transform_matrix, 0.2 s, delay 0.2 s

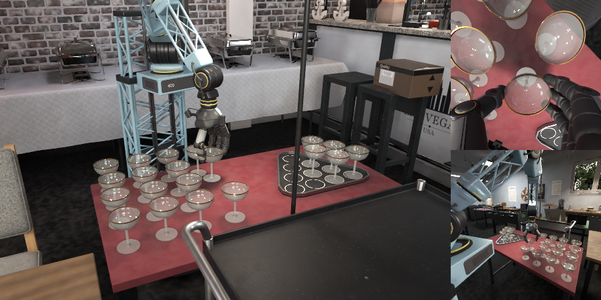R 622 -193 139, 0 0 -100, -30 95 0, 79, tips 0 -48 176, 30 42 179, 0 54 179, -30 46 178. Base. Camera 1633 -997 689, -70 61 -39, 66 75 -1
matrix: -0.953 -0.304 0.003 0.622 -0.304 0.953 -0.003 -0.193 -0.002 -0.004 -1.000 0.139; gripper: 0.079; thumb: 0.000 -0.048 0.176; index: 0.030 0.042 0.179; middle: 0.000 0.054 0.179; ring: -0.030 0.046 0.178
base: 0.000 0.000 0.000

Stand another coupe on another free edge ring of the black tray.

matrix: -0.873 -0.488 0.004 0.652 -0.488 0.873 -0.002 -0.107 -0.003 -0.004 -1.000 0.154; gripper: 0.064; thumb: 0.000 -0.040 0.175; index: 0.030 0.040 0.179; middle: 0.000 0.048 0.179; ring: -0.030 0.042 0.178
